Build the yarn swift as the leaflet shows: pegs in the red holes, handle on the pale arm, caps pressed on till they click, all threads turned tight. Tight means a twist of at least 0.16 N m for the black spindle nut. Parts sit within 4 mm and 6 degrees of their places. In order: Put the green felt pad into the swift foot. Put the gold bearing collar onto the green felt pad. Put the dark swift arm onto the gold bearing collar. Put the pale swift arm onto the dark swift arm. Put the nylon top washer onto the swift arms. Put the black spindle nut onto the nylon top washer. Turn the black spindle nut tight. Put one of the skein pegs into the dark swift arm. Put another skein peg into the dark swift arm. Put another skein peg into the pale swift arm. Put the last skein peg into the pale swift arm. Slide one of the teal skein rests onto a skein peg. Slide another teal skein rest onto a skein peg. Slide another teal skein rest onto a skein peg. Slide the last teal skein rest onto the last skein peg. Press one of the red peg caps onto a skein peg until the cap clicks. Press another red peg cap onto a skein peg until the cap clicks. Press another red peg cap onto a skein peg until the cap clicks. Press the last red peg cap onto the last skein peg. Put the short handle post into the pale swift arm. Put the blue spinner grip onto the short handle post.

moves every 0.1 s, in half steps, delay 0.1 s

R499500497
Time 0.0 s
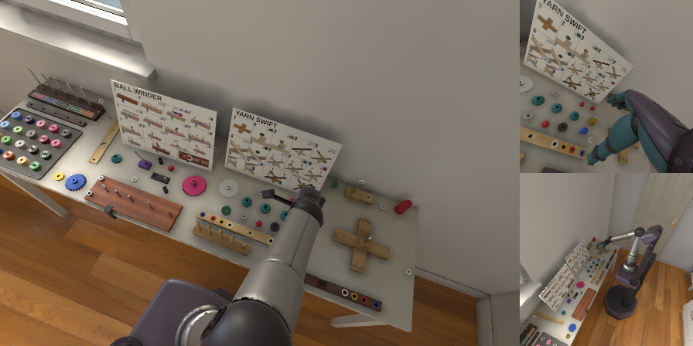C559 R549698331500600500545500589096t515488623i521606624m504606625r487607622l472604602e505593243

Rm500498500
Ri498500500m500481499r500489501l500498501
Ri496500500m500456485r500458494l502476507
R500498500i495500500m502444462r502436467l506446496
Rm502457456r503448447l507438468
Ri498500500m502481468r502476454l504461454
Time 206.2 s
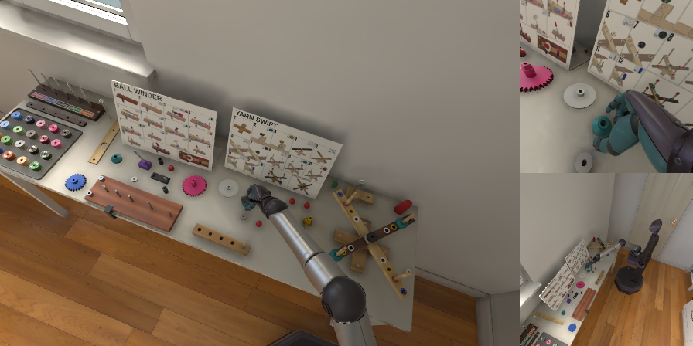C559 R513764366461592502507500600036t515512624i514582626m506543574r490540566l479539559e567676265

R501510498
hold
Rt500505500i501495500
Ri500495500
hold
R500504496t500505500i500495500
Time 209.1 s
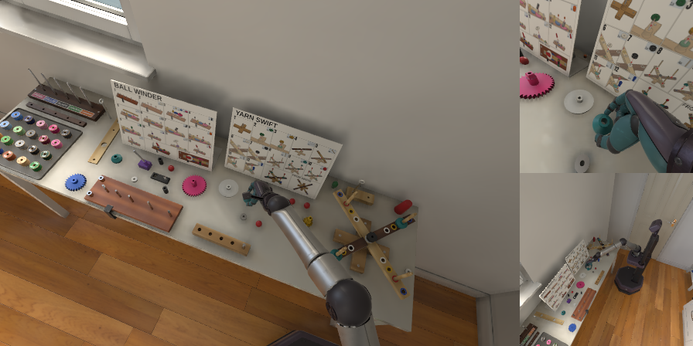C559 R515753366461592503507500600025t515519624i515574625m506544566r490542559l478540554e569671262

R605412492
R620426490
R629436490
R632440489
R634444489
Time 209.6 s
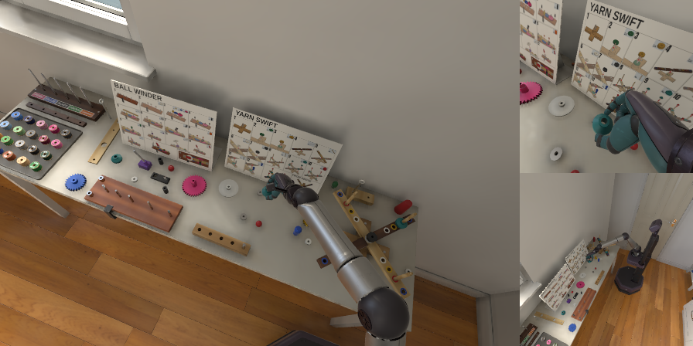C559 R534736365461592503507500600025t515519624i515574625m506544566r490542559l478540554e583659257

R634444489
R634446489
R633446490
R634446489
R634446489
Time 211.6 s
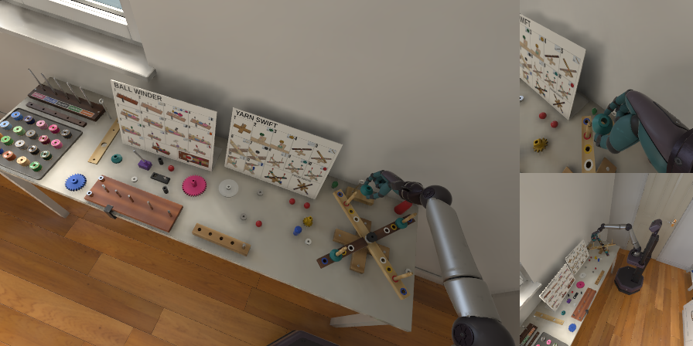C559 R618714360461592502507500600025t516519624i515574625m506544566r490542559l478540554e625653244

Rt501505499
R499498497m500500501l501500501
R489500498r500500501
R477502500
R465504500497500501500
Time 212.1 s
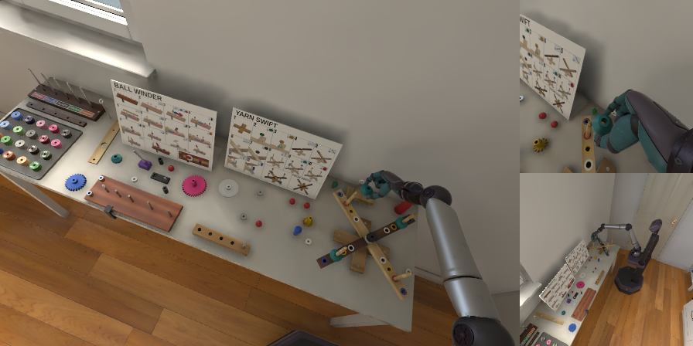C559 R618715360461592502507500600025t516519624i515574625m506544567r490542560l479540554e625653244

R461506500
R469512501
R482516499t500506499
R494518499t500507499i501494499r500500499
R499518497l500500499
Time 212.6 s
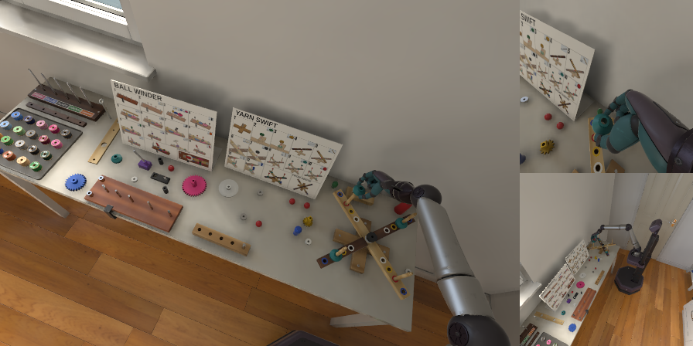C559 R612717360461592501507502600025t516519624i515574625m506544567r490542560l479540555e622652245

R501518498m500500499
R501520498t500506499
R501522498
R499528497
R499544497
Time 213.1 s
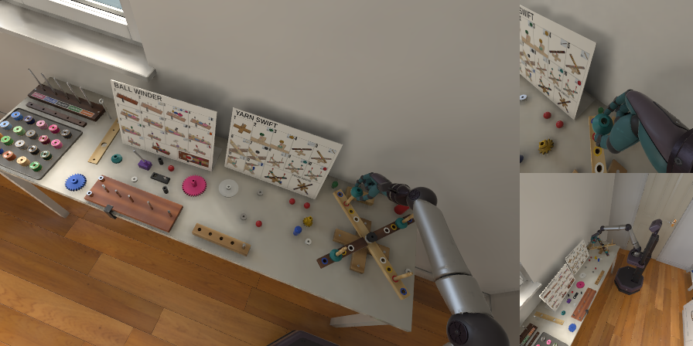C559 R612721360461592501507502600025t516519624i515574625m506544566r490541560l478540554e623653246

R499560497
R502576497
R502580497
R502580497
R501572498
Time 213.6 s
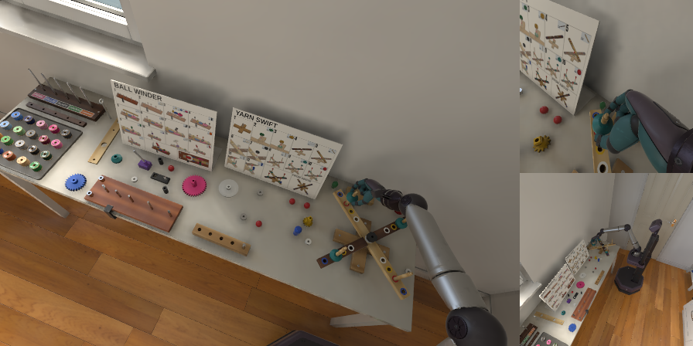C559 R612733360461592501507502600025t516519624i515574625m506544566r490541560l478540554e625656249

R499556497
R499538497
R499520497
hold
R501502498
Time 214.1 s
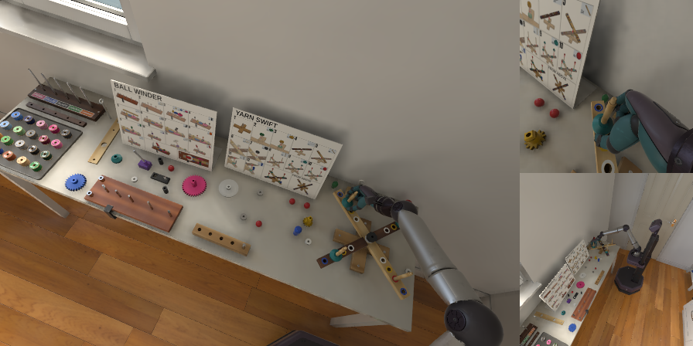C559 R612744360461592501507502600025t516519624i515574625m506544566r490541560l478540554e628659252

hold
hold
Rt499503500i500497500
Rt501500500i500499500
Rt500498500i500502500
Rt500496500i500504500
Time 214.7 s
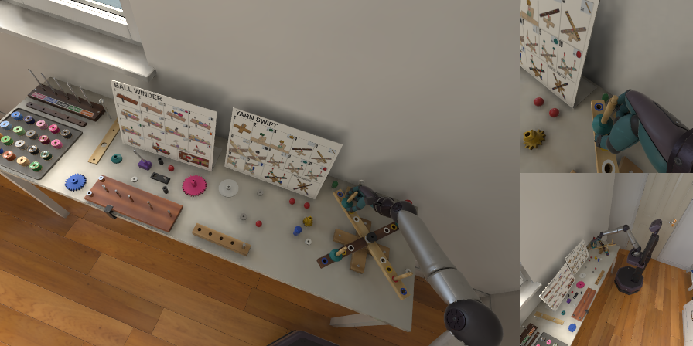C559 R612744360461592501507502600026t515518624i515574625m506544566r490541560l478540554e628660252

Rt499494500i500507500m500500502r500500502l500500501
Rm500499505l501499503
Ri500503500m500500505r500501503l501498503
Rt500499500m500499505r500500503l501499503
Rm500500503l500499502
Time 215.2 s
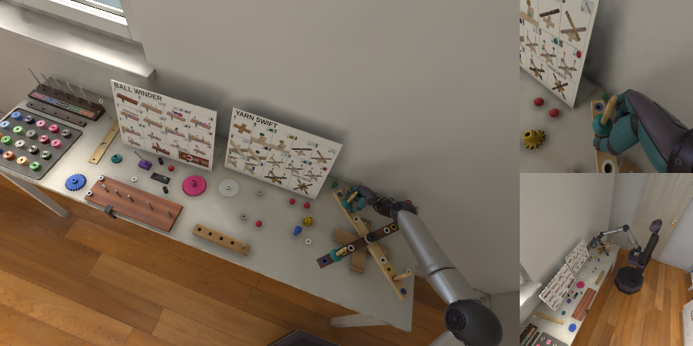C559 R612744360461592501507502600035t515512624i515581625m506544571r490541562l479539556e628660252

Rr500500502l500500502
Rm500500501r500500502
Rm500500501l500500501
Rr500499501
hold
Rr500499501
R501492498
R501476498
R501450498
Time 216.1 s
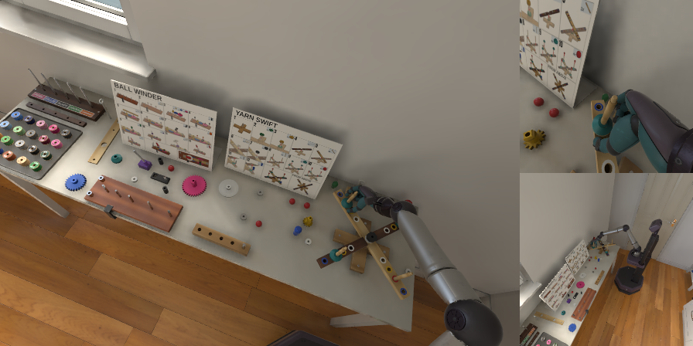C559 R612744360461592501507502600035t515512624i515581625m506544574r490540566l478539559e628659252

R499420497
R499392497
R501370498
R494364494
R480368486
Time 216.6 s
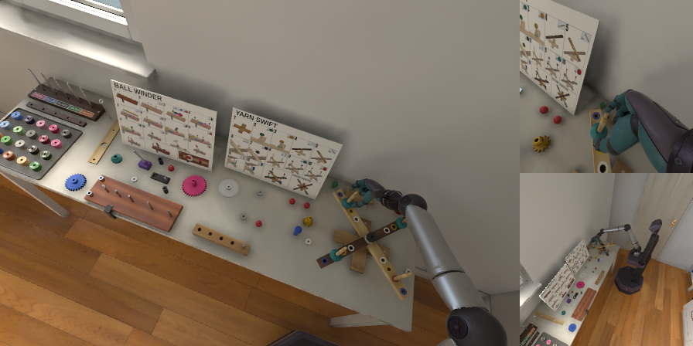C559 R612729360461592501507501600035t515512624i515581625m506544574r490540566l478539559e625655248

R452394472
R417434456
R392472443
R377494437
R374504435
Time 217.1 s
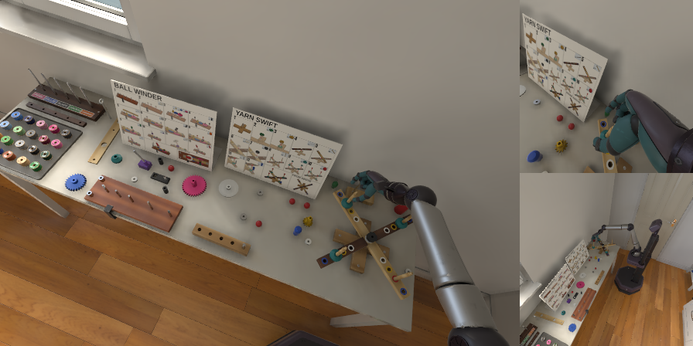C559 R601710355461592501507502600035t515512624i515581625m506544574r490540566l478539559e617647239

R373508432
R383510438
R402508447
R430506461
R459502476
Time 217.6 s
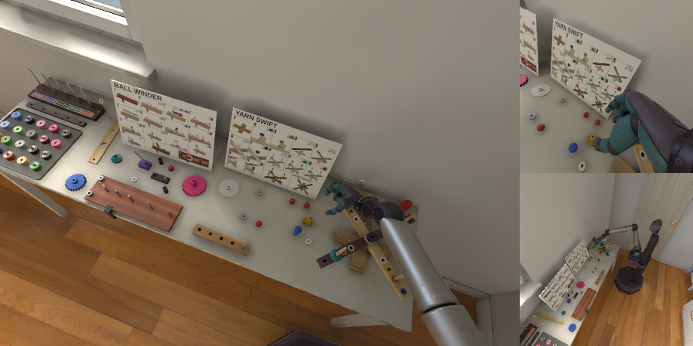C559 R576712343461592501507501600035t515512624i515581625m506544574r490540566l478539559e607641230

hold
hold
hold
hold
B500501500
B500505500
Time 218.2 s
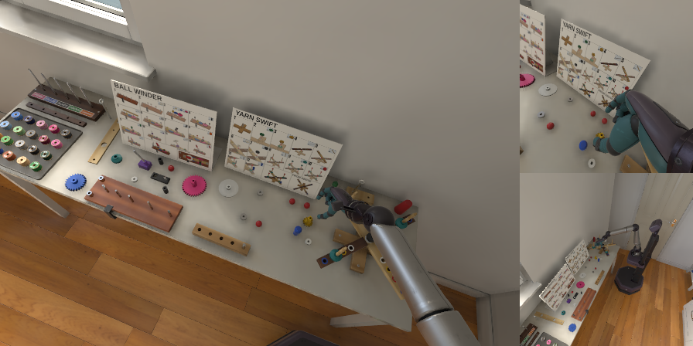C559 R571712340461592501507502600035t515512624i515581625m506544574r490540566l478539559e605640228

B500511500
B500517500
B500523500
B500528499
B500533499
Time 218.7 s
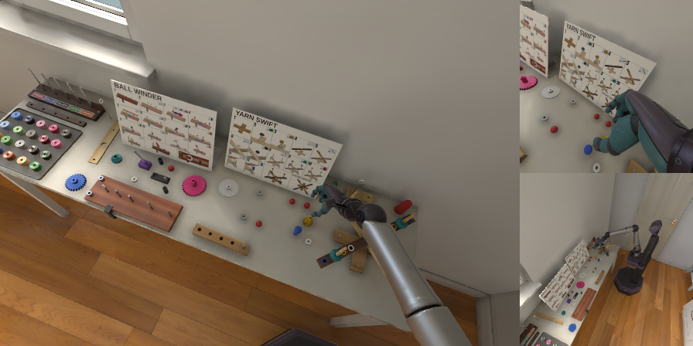C559 R565712342461592501507502600035t515512624i515581625m506544574r490540566l478539559e598640230

B500538499
B500543500
B500548500
B500552499
B501555499
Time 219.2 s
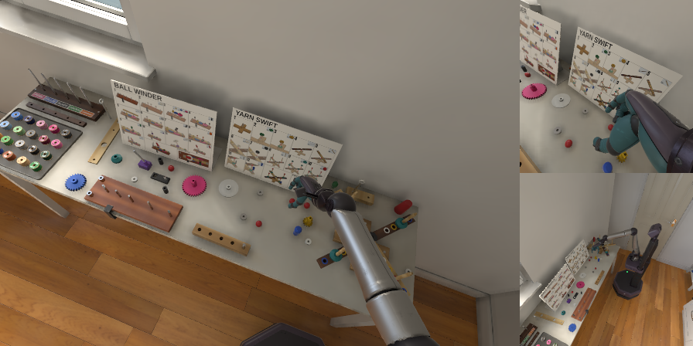C559 R545712350461592501507502600035t515512624i515581625m506544574r490540566l478539559e578640237

B501559499
B500563499
B500566499
B500568499
B500570499
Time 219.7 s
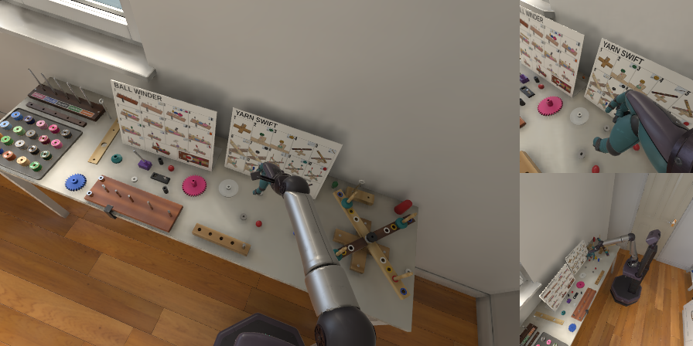C559 R514712361461592501508502600035t515512624i515581625m506544574r490540566l478539559e547640248

B500571499
B500572499
B501573499
B501574499
B500574499
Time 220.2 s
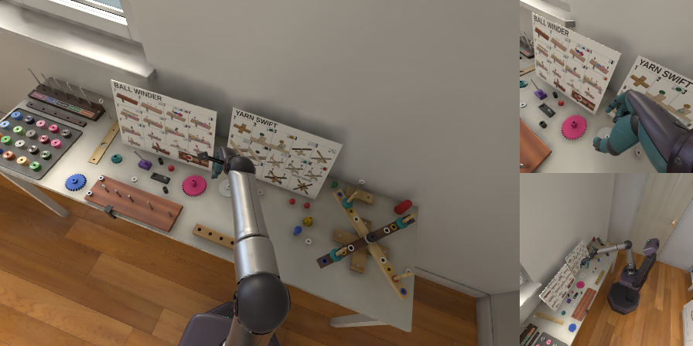C559 R478712374461592502508502600035t515512624i515581625m506544574r490540566l478539559e511640261

B500574499
B500572499
B500571499
B500569499
B500566499
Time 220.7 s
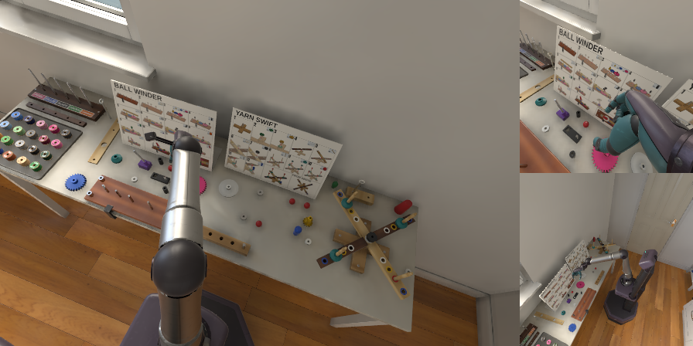C559 R441712388461592502508502600035t515512624i515581625m506544574r490540566l478539559e473640275

B500563500
B500561500
B501557499
B501553499
B500549499
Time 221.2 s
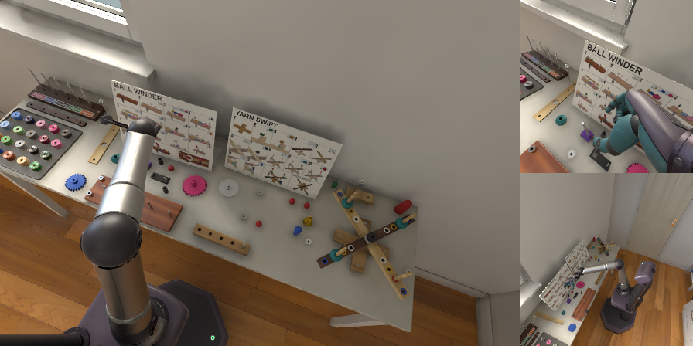C559 R409712400461592502509502600035t515512624i515581625m506544574r490540566l478539559e441640287

B500545499
B500540500
B500535500
B500530500
B500524499
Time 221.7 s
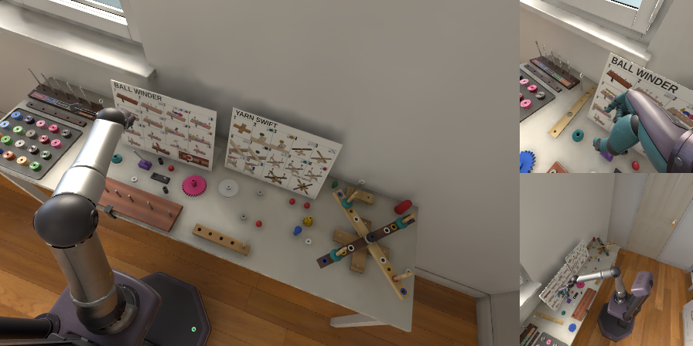C559 R387712408461592502509502600035t515512624i515581625m506544574r490540566l478539559e419640295

B500518499
B500513500
B500508500
hold
hold
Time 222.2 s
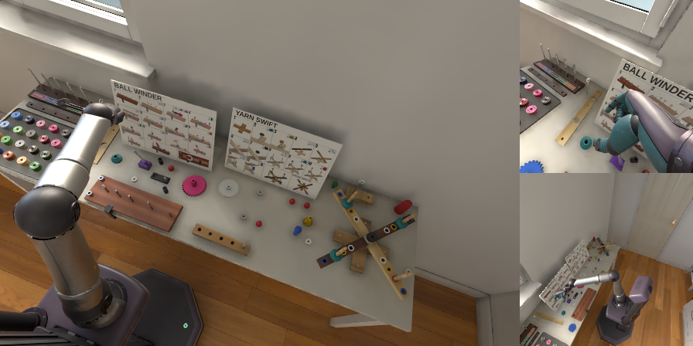C559 R379712411461592502509502600035t515512624i515581625m506544574r490540566l478539559e411640298

hold
hold
hold
hold
hold
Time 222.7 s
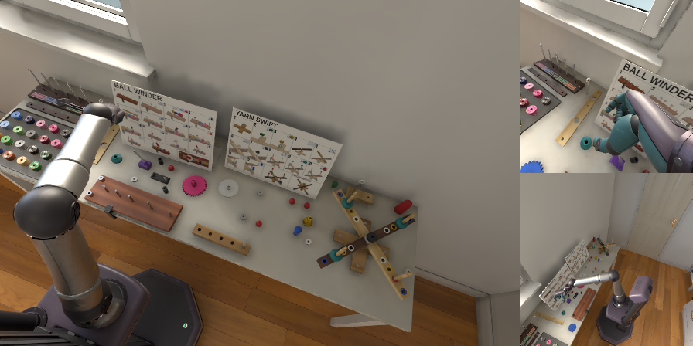C559 R379712411461592502509502600035t515512624i515581625m506544574r490540566l478539559e411640298

R499508497500492500500
R497518498500484500500
R496534500500474500500
R493546500502464501500
R491556499502456501500
R491560499502452501500
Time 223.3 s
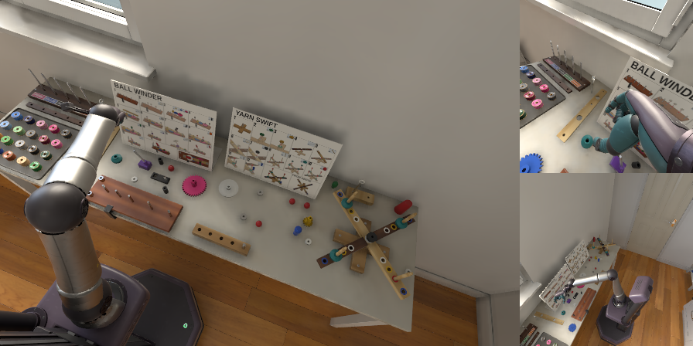C559 R378717411461592497497502600035t515512624i515581625m506544574r490540566l478539559e414642302

R491562499502452501500
R491562499502452501500
R488562500501450503500
R488562500501450503500
R488564500501450503500
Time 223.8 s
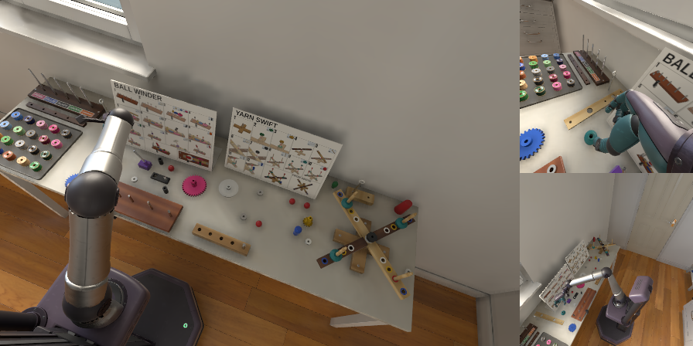C559 R376730411464592485464501593035t515512624i515581625m506544574r490540566l478539559e424650314

R488564500502450501500
R489564498502450501500
R487564499502450501500
R489564498502452501500
R489564498502454501500
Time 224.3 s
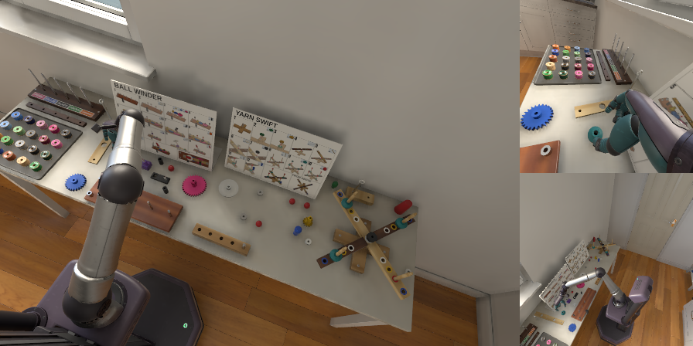C559 R374743411471592474434501576035t515512624i515581625m506544574r490540566l478539559e431663327

R491560499500462500500
R492552498500472500500
R497534498
R499518497500492500500
hold
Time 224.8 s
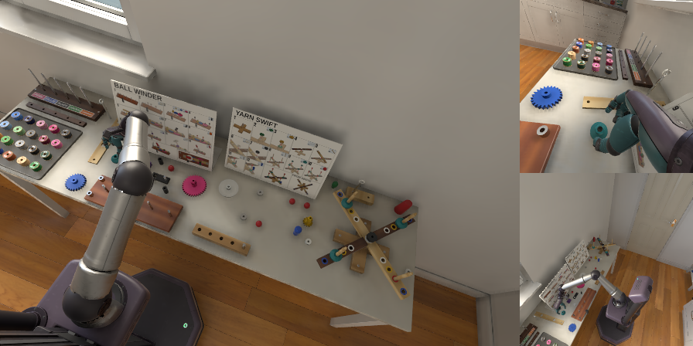C559 R372754411478592468418500557035t515512624i515581625m506544574r490540566l478539559e432674336

hold
hold
hold
R501512498
R499528497
R499544497
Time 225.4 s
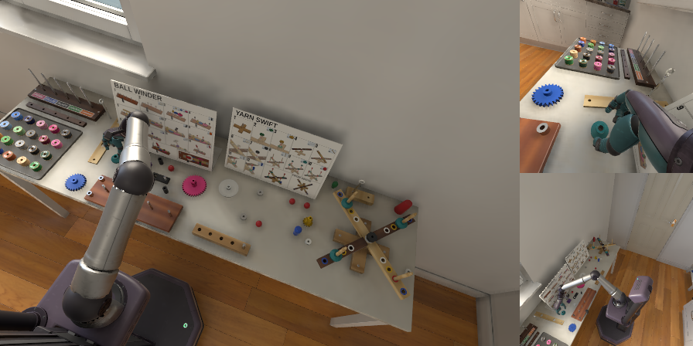C559 R372755411478592467417500556035t515512624i515581625m506544574r490540566l478539559e432675337

R499552497
R501548498
R502538497
R502524497
hold
